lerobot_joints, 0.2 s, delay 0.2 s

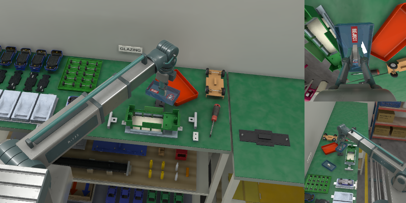R joints 38 95 121 121 0 -95 75, 601 -428 123, -1 0 -100, 92 -39 -1, 10. Torso joints 599. Base. Camera -562 -425 1337, 67 2 -74, 9 -99 5
{"j1.pos": 37.7, "j2.pos": 95.0, "j3.pos": 120.8, "j4.pos": 120.9, "j5.pos": -0.2, "j6.pos": -95.3, "j7.pos": 75.1, "grip.pos": 11, "t1.pos": 599.3, "forward.pos": 0.0, "left.pos": 0.0, "turn_left.pos": 0.0}

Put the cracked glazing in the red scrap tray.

{"j1.pos": 36.1, "j2.pos": 92.9, "j3.pos": 179.4, "j4.pos": 179.4, "j5.pos": 0.1, "j6.pos": -93.0, "j7.pos": 103.3, "grip.pos": 9, "t1.pos": 599.3, "forward.pos": 0.0, "left.pos": 0.0, "turn_left.pos": 0.0}
